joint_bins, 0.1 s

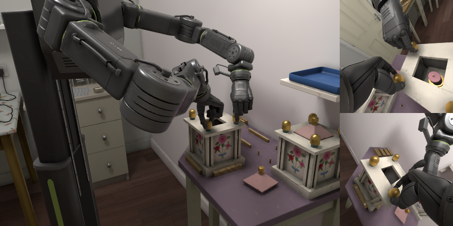R joints 61 44 -91 126 37 -57 43, 393 -40 175, -2 -2 -100, 66 75 -2, 8, tips 9 25 103, 14 56 105, 5 36 56, -8 34 51, -17 34 46. L joints 71 29 -91 87 99 -51 -46, 489 9 173, 1 3 -100, 9 100 3, 8, tips 17 -26 104, 12 -56 105, 6 -37 59, -8 -34 53, -17 -33 48. Torso joints 849. Base. Camera 352 -877 555, -8 92 -37, 100 6 -6

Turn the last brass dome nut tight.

134 133 125 125 141 147 105 30 128 127 128 128 129 128 128 128 128 128 128 128 128 128 128 129 134 125 140 120 144 155 33 128 129 128 128 128 128 128 128 128 128 128 128 128 128 128 128 128 128 128
